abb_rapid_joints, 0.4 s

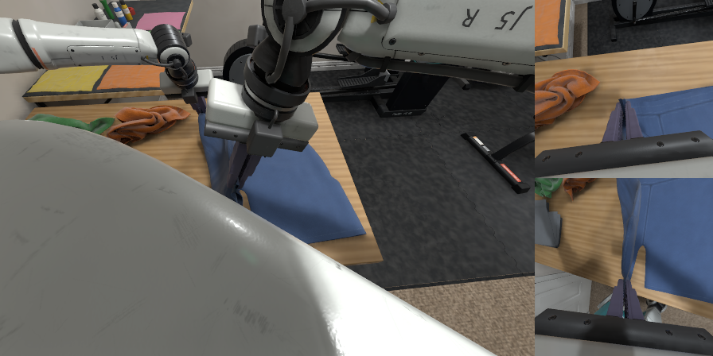R joints 107 -6 -91 93 -63 69 59, 260 182 1031, -21 27 -94, 58 -74 -35, 4. L joints 104 78 -118 104 -114 67 72, 479 503 895, 30 26 -92, 63 -77 -1, 8. Torso joints 374. Base. Head 32 57. Camera 129 36 1329, 46 28 -84, 52 -85 0
T_ROB_R: MoveAbsJ [106.7,-6.3,-90.8,93.4,-63.3,68.9,59.0], vmax, fine, tool0;
T_ROB_R: g_MoveTo 4.4;
T_ROB_L: MoveAbsJ [104.1,78.1,-118.2,103.9,-113.8,67.2,71.8], vmax, fine, tool0;
T_ROB_L: g_MoveTo 7.7;
Set_torso [373.7];
Set_base [0.0,0.0,0.0];
Set_head [31.5,57.3];

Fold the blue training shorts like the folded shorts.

T_ROB_R: MoveAbsJ [108.7,-1.7,-88.2,101.6,-61.9,68.4,62.6], vmax, fine, tool0;
T_ROB_R: g_MoveTo 6.3;
T_ROB_L: MoveAbsJ [104.8,68.9,-115.5,104.2,-115.1,74.0,80.5], vmax, fine, tool0;
T_ROB_L: g_MoveTo 3.5;
